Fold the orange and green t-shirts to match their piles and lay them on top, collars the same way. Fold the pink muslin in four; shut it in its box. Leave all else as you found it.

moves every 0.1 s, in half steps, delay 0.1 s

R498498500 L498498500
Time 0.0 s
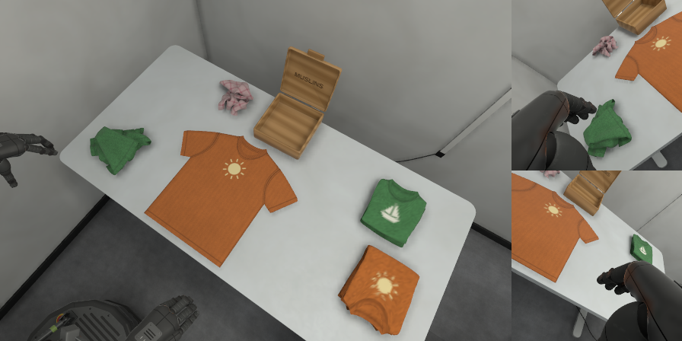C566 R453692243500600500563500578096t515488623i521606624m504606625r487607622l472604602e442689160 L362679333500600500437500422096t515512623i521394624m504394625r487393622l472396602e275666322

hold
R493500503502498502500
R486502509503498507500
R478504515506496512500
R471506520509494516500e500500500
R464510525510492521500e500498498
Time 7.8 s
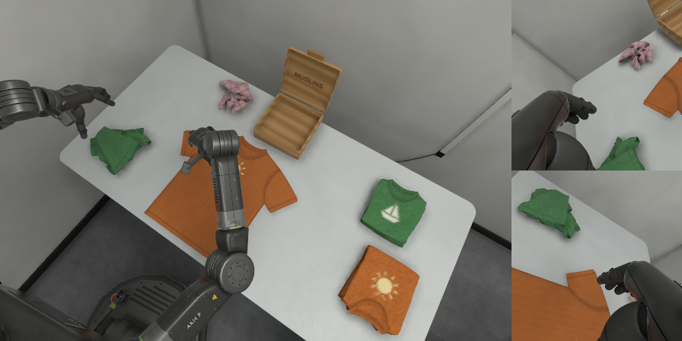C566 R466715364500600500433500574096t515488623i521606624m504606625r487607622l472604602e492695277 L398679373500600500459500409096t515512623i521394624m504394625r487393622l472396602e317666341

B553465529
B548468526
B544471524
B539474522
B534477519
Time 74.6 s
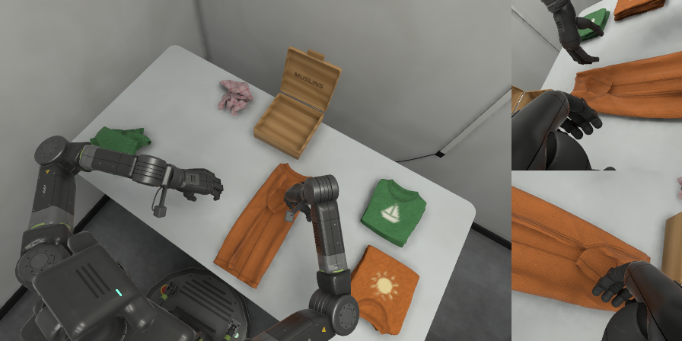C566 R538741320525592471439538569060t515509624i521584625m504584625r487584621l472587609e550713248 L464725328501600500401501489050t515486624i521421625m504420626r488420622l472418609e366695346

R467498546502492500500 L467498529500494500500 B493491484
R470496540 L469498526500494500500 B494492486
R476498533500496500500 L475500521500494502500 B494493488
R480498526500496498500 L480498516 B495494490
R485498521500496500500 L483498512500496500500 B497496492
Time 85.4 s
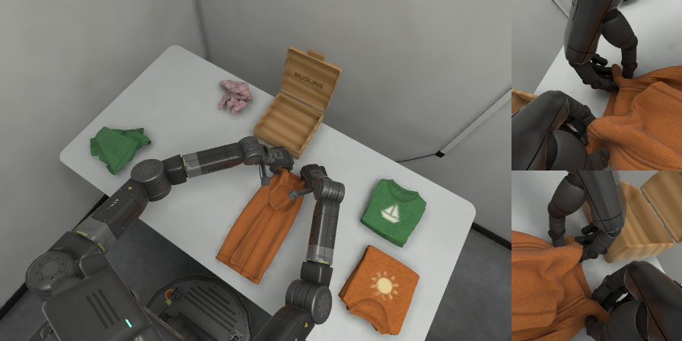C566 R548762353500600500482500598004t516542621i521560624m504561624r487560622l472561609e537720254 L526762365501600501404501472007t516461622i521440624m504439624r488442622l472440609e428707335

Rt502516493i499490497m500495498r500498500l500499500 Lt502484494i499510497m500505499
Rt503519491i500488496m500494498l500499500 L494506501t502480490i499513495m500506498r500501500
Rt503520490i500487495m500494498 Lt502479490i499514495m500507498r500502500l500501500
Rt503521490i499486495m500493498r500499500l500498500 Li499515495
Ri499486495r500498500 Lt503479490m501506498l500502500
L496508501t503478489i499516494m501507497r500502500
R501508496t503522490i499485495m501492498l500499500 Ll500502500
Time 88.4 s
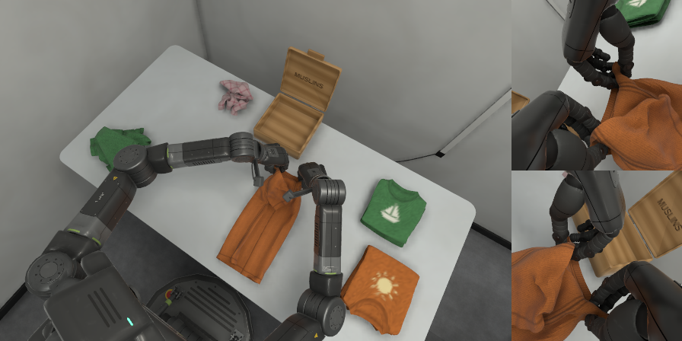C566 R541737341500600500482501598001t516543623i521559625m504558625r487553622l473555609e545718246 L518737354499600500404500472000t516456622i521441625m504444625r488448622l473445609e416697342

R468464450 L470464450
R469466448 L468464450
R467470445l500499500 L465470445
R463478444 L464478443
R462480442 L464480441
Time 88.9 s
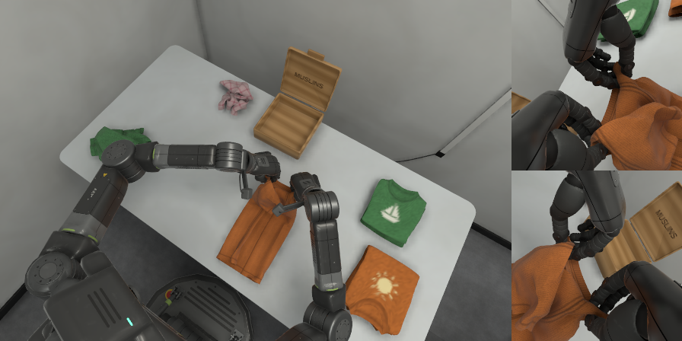C566 R533729328500600500482500598001t516543623i521559625m504558626r487553622l472554609e548721238 L510729341499600500404500472000t516456622i521441625m504444625r488448622l473445609e409696344

R462482442 L464482441e481490504
R462490440496500499500 L463490438500500502500
R462496440 L463496438499500504500
R462500440494500501500 L463500438497500505500
R464500441494500501500 L464502441497500505500
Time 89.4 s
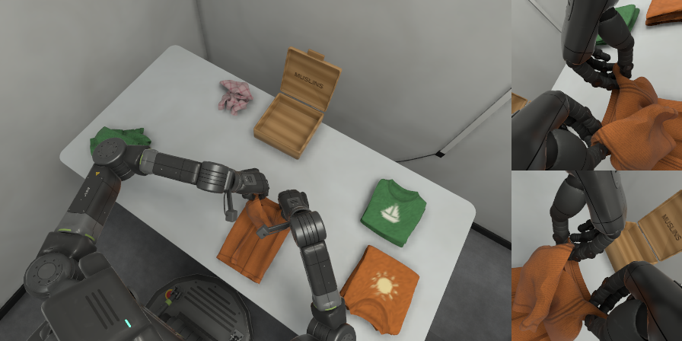C566 R523727313501600498482502598001t516543623i521559625m504558626r487553622l472554609e550723231 L500726325498600500404498472000t516456622i521441625m504444625r488448622l473445609e405695345

R464508443494500501500 L466508443499500506500
R463514444494500499500 L465514445499500506500
R465518445494500499500 L465516445497500505500
R467520447494500499500 L467520445497500505500e502506500
R468524452494500501500 L470526450499500506500
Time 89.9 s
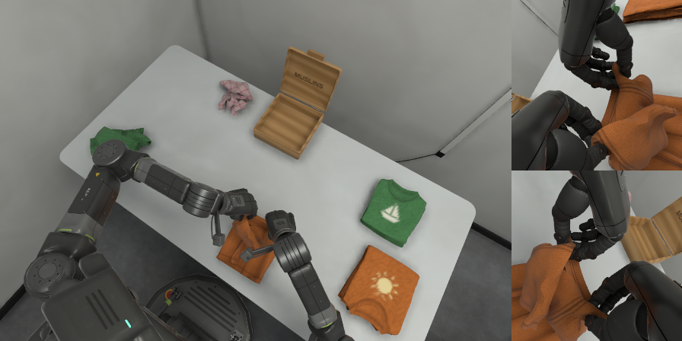C566 R514730298502600494482507598001t516542623i521559625m504558626r487553622l472554609e550727224 L492730310494600498404494471000t516456622i521441625m504444625r488448622l473445609e405697345

R471530454494500501500 L471530454499500506500
R473532457494500499500 L473534457499502506500
R474534459494500499500 L474534459499502506500
R477534466494500499500 L479536465497500505500
R483536474494500499500i499482493 L483536474497500505500
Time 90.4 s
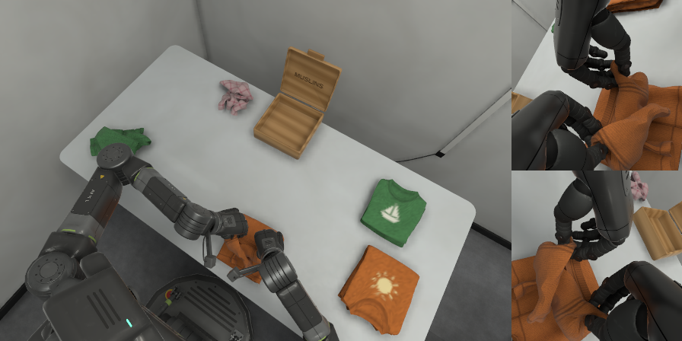C566 R507738287502599489483512598001t516542623i521559625m504558626r487553622l472554609e549732216 L485739299489599497405489472000t516456622i521441625m504444625r488448622l473445609e406702343

R485536478494498499500 L485536476499500506500
R486538480 L486536478
R489538483496500499500t502527486 L489540483499500504500
R492542488494500499500 L491542488499500506500
R494544492494500499500 L494542492499500506500
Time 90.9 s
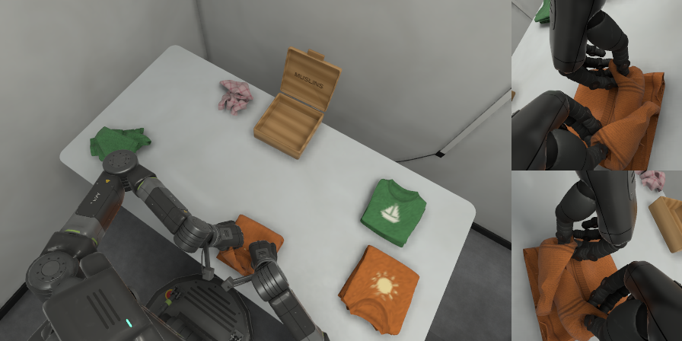C566 R504749281503599484482516597001t517542623i523558625m504558626r487553622l472554609e547735210 L481749294485599496405484472000t516456622i521441625m504444625r488448622l473445609e407709341

R494538492 L495538493
R497520495498500500500 L495522495
L497506497
L498498500500500500500
R498498498
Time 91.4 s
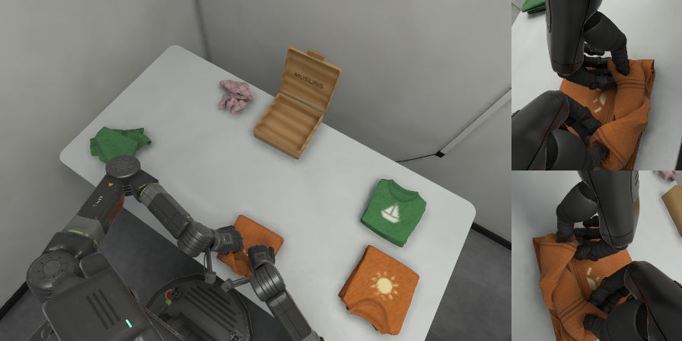C566 R503755280503598482482519597001t517542623i523558625m504558626r487553622l472554609e546737207 L481755293482598495406482472000t516456622i521441625m504444625r488448622l473445609e406712340

hold
R503484507502500500500 L503484507500500498500
R509466516504500501500 L511466517501500496500e500474510
R513452524506500499500 L515452526501500494500
R513450524506500499500 L515450526501500494500
R518452529506500501500 L516452530501500494500
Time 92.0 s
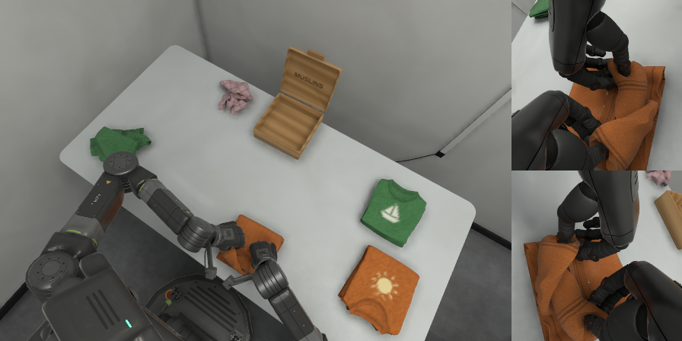C566 R505748284503599485482515597001t517542623i523558625m504558626r487553622l472554609e547734212 L483749297485599496405485472000t516456622i521441625m504444625r488448622l473445609e406706342

R523458536508500502500 L520458537501500494500
R525460543508500502500 L525460543501500494500
R525460543506500501500 L525460543501500494500
R525458543506500501500 L525458543501500494500
R526460541506502499500 L523460544503500495500
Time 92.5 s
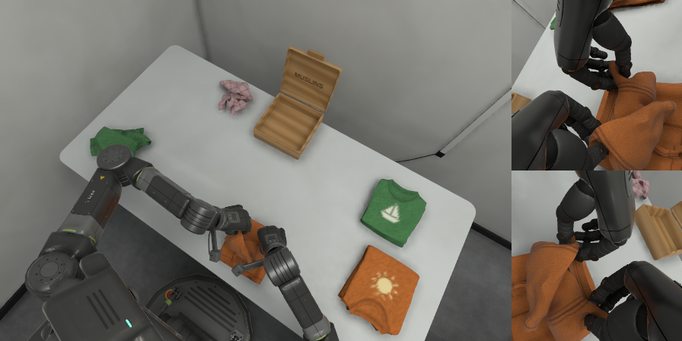C566 R512738294502600490482510598001t517542623i523558625m504558626r487553622l472554609e550729220 L490738307490599497404490472000t516456622i521441625m504444625r488448622l473445609e405700344

R526468541506502499500 L523468544504500493500
R525478543506500501500 L525478545
R527486545506500501500 L525486545501500494500
R527488543506500499500 L527488543501500494500e500490502
R527488543506500499500 L525490545501498494500
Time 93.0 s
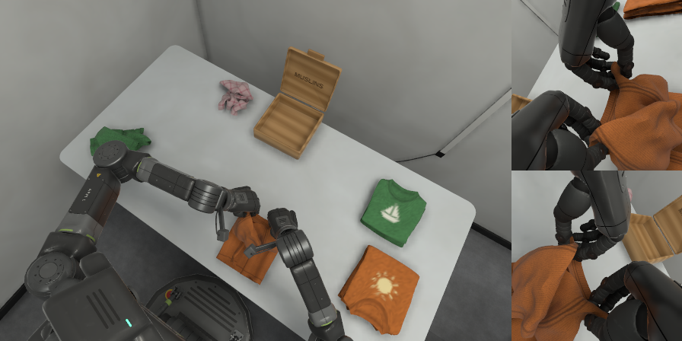C566 R519732306501600495483505598001t517542623i523558626m504558626r487553622l472554609e550726227 L497732319495600498404495472000t516456622i521441625m504444625r488448622l473445609e405697345

R527488543506500501500 L525488545501498494500
R527488543506500501500 L525488545501500494500
R525488543 L525488545
R525496543504500499500 L525498543503500497500
R524510540 L524510540
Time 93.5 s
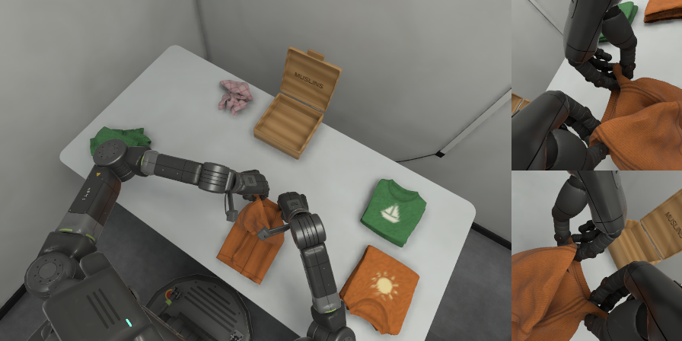C566 R526729318500600499482501598001t517542623i523558626m504558626r487553622l472554609e549723233 L504730331499600499404499472000t516456622i521441625m504444625r488448622l473445609e406696345

R524520540 L524520538
R524520538 L522522538
R524522538 L522524540
R522522538 L522522538
R523528536 L521528535
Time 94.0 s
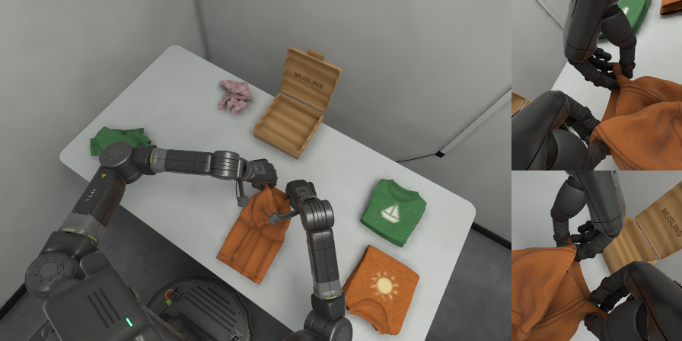C566 R533735329500600500482500598001t517542623i523558626m504558626r487553622l472554609e547723238 L511735341500600500404500472000t516456622i521441625m504444625r488448622l473445609e410699343

R520536531 L520536531e516510493
R506526512 L506528512
R489504485 L489506485
R479488466 L477488466
R476486460 L476484462
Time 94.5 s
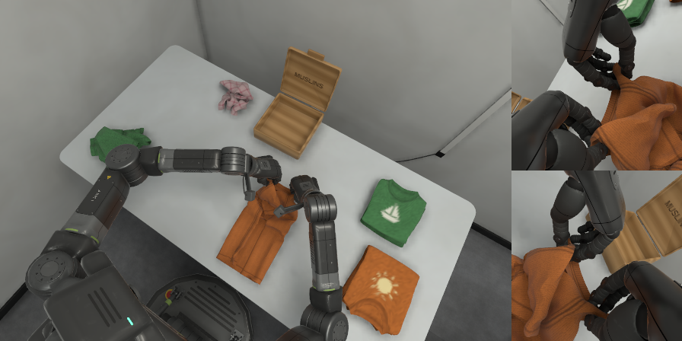C566 R535740332500600500482500598001t517542623i523558626m504558626r487553622l472554609e547724237 L512741344500600500404500472000t516456622i521441625m504444625r488448622l473445609e410700343

R473488457 L475486457
R472490453 L471488454
R468490450 L468488450
R468488450 L468490450
R470494452 L468496450e485498503
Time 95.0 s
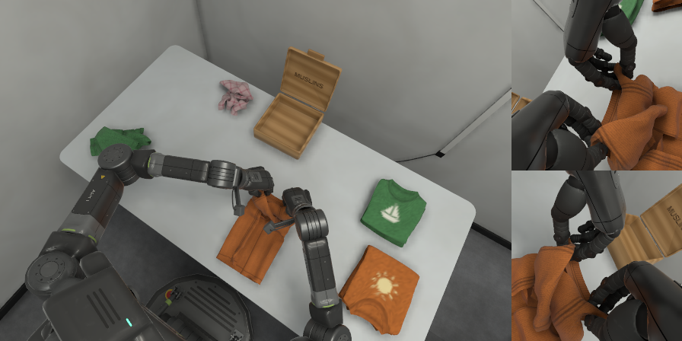C566 R528738320501600501482499598001t517542623i523558626m504558626r487553622l472554609e548727229 L505738333500600500404500471000t516456622i521441625m504444625r488448622l473445609e405701344

R473504455 L471502454
R473510457 L472508459
R473510457 L475510457
R474508459 L475510457
R474508459 L473510457
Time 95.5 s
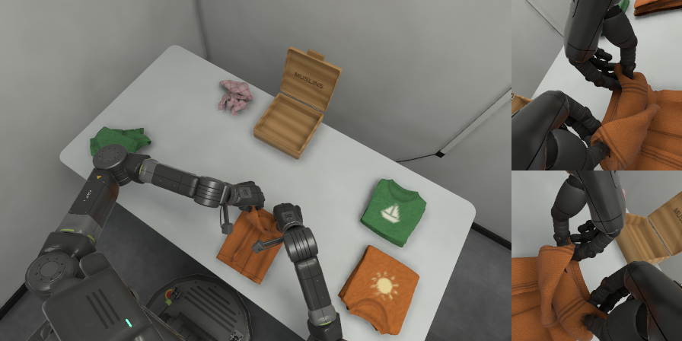C566 R521739308501600501482499598001t517542623i523558626m504558626r487553622l472554609e549730220 L498740321500600500404500471000t517456622i521441625m504444625r488448622l473445609e402703344

R473516457 L473516457
R473526457 L473524457
R473532457 L473530457
R473532457 L473532457
R474538459 L474538459e492522492
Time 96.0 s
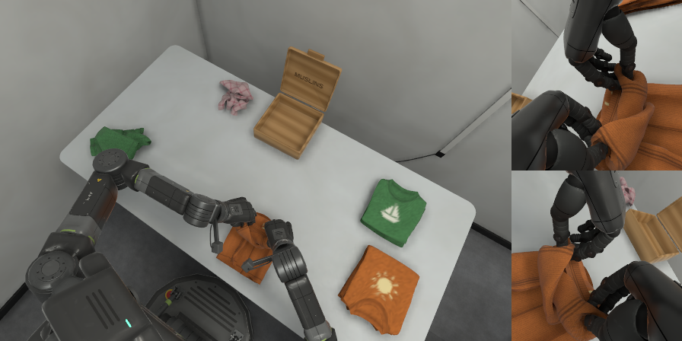C566 R514746297500600501482499598001t517542623i523558626m504558626r487553622l472554609e547734210 L491746310500600500404500471000t517456622i521441625m504444625r488448622l473445609e399709342

R475548464 L478548462l500501500
R485540476 L485538476
L492518488
hold
R498498500
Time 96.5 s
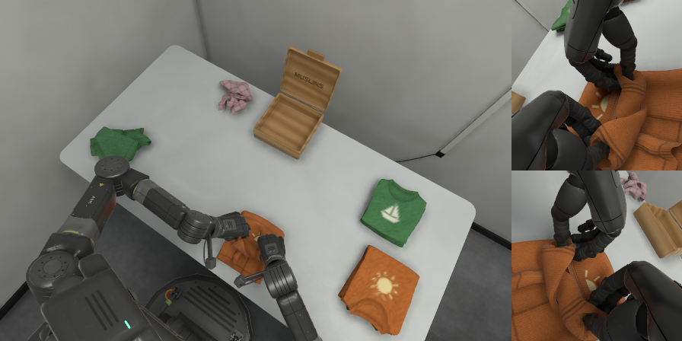C566 R510754291500600500482500598001t517542623i523558626m504558626r487553622l472554609e545737203 L488754304500600500404500471000t517456622i521441625m504444625r488448622l473446609e398713340

hold
L498498500
R497498495 L497498495
R494498490 L492498490
R492498488500500502500t502524489i497484494m501491496l500501500 L491498488t502479489i499517493m500506497r500499500l500499500
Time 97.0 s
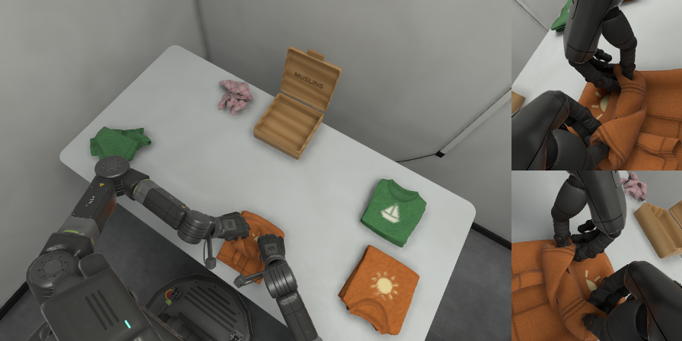C566 R510754291500600500482500598001t517542623i523558626m504558626r487553622l472554609e545737202 L487754303500600500404500472000t517456622i521441625m504444625r488448622l473446609e398713340

Rt500510496i498492497m500497498r500505500l499506500 Lt500493497i499508497m500500499r500494500l499494500
Rt499493500i498502499m500504499r501507499l500510500 Lt499509501i500498499m500494500r500493500l500490500
Rt499487502i500505500m500506500r501507499 Lt499515503i500495500m500492501r500492499l500493500
Rt499486502i500506500m500506500r500508500l500507500 Lt499516503i500494500m500492501r500492500l500493500
Rt499490501i500505500l500505500 Lm500496501l500495500
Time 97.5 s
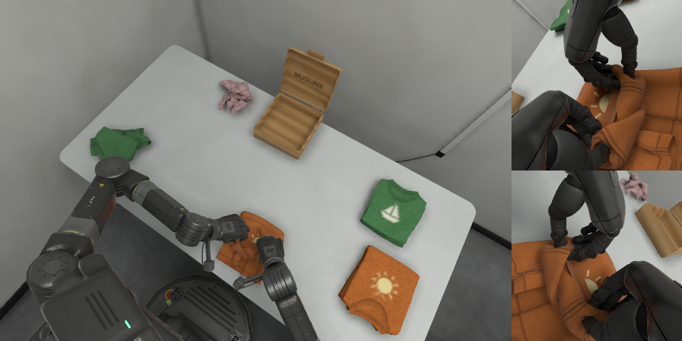C566 R509754290499600500482500598013t516534624i521562625m504562625r488560621l472563609e545737201 L486754302500600500404500472013t516465624i521438625m504438625r488440621l472438609e398713340

Rt500497500i500502500m500501500 Lt500503500i500499500m500499500
hold
Rt500499500i500501500m500501500r500502500l500502500 Lt500501500i500499500m500499500r500498500l500498500
R498496500t500499500
R498494500t500497500i500503500m500503500r500504500l500503500 L498496500t500503500i500497500m500497500r500497500l500497500
R498494500t500498500 L498494500
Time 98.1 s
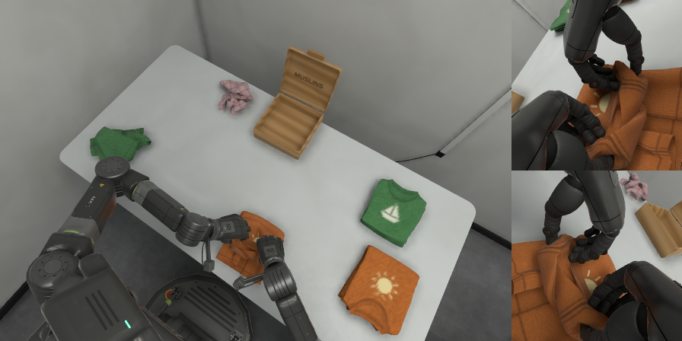C566 R509754290499600500482500598024t515527624i521566625m504566625r487566622l472569609e545737202 L486754302500600500404500472024t515473625i521434625m504434625r488434621l472432609e398713340

R498494500t500497500i500503500m500503500r500503500l500503500 L498492500t500503500i500497500m500497500r500497500l500496500
R498492500 L500492498
R498492500t500497500i500503500m500503500r500503500l500503500 L500492498t500503500i500497500m500497500r500497500l500497500
R498492498 L498492500
R498486498t500497500i500503500m500503500r500503500l500503500 L498488500t500503500i500497500m500497500r500497500l500498500
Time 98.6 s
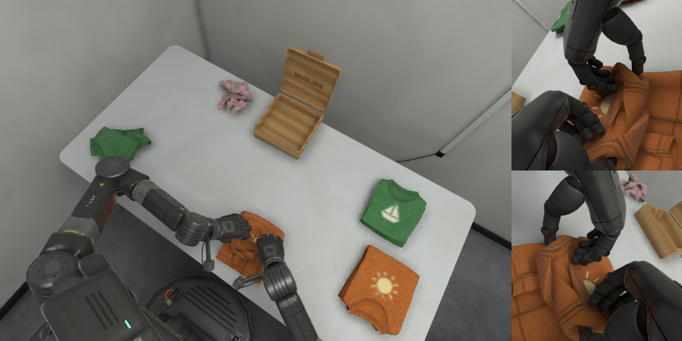C566 R509753290499600500482500598032t515524624i521570625m504570625r487571622l472573609e546737202 L487752302500600500404500472032t515477624i521430625m504430625r488429622l472427609e398713341

R500478500 L498480500
R500472500t500498500i500502500m500502500r500502500l500502500 L498472498500502500500t500502500i500498500m500498500r500497500l500497500
R498470500 L498470498l500498500
R496470499t500498500i500502500m500502500r500502500l501502500 L498470500t500502500i500498500m500498500r500498500l500498500
R498470500t500498500 L498470500m500498500
